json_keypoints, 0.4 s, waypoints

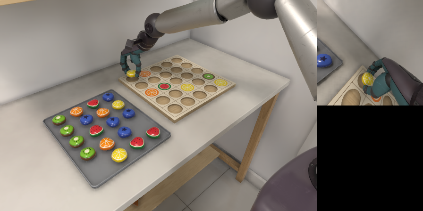R 779 96 797, 1 0 -100, 94 35 1, 35, tips 15 20 124, 24 70 126, 6 70 125, -10 43 56, -22 41 51. Camera 53 424 1256, 66 -41 -62, -53 -85 0
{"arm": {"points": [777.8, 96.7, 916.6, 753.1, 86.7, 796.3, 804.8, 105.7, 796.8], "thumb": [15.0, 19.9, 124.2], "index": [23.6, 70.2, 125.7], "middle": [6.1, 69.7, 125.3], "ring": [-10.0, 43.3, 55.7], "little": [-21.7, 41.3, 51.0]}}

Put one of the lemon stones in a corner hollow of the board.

{"arm": {"points": [778.1, 95.4, 901.4, 759.6, 89.1, 781.3, 797.4, 103.1, 781.5], "thumb": [16.0, 31.2, 122.2], "index": [22.7, 64.0, 124.4], "middle": [6.0, 65.1, 124.1], "ring": [-10.2, 43.6, 55.4], "little": [-21.1, 40.8, 51.3]}}
